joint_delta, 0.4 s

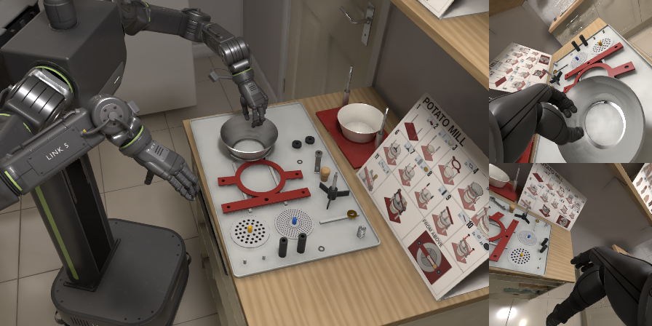R joints 142 87 -120 137 80 -80 51, 402 -300 287, 0 0 -100, 100 0 0, 81, tips 13 -10 103, 18 89 104, 3 90 105, -11 90 102, -24 88 86. L joints 40 52 -46 122 55 -68 16, 471 151 105, 1 0 -100, -77 63 0, 24, tips 13 -21 105, 20 -58 106, 5 -58 105, -8 -34 56, -18 -33 50. Torso joints 745. Base. Camera 692 -921 1012, -16 69 -70, 97 22 0

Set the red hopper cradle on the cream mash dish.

R500501500500500500500500 L442474467451445567464501t500500500i500500500m500500500r500500500l500500500 B500500500
